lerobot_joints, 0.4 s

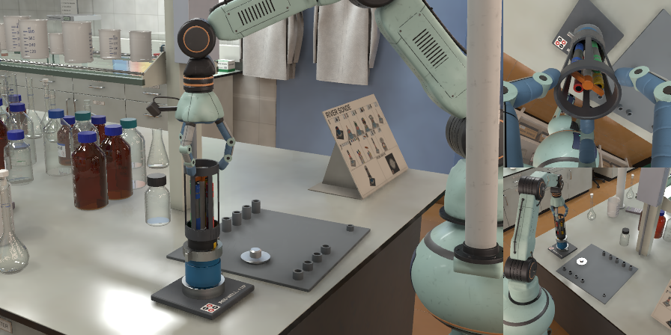R joints -34 29 81 -3 67 115, 464 302 1097, -1 -1 -100, 17 -99 1, 64, tips 0 -39 146, 35 20 146, -35 20 147. Torso joints 313. Base. Camera -303 1311 1446, 52 -81 -27, -84 -54 1
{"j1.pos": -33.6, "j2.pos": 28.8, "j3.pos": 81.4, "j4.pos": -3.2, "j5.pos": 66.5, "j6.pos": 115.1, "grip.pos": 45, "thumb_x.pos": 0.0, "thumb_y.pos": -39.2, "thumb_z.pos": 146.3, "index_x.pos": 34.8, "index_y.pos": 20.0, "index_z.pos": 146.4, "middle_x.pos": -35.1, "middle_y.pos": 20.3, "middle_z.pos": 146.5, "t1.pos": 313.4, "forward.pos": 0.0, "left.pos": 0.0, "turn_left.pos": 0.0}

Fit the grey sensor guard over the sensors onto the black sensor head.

{"j1.pos": -33.9, "j2.pos": 28.9, "j3.pos": 81.3, "j4.pos": -3.8, "j5.pos": 66.6, "j6.pos": 162.9, "grip.pos": 35, "thumb_x.pos": 0.0, "thumb_y.pos": -24.0, "thumb_z.pos": 142.6, "index_x.pos": 16.3, "index_y.pos": 7.8, "index_z.pos": 140.4, "middle_x.pos": -16.2, "middle_y.pos": 7.6, "middle_z.pos": 140.5, "t1.pos": 313.4, "forward.pos": 0.0, "left.pos": -0.2, "turn_left.pos": 0.0}
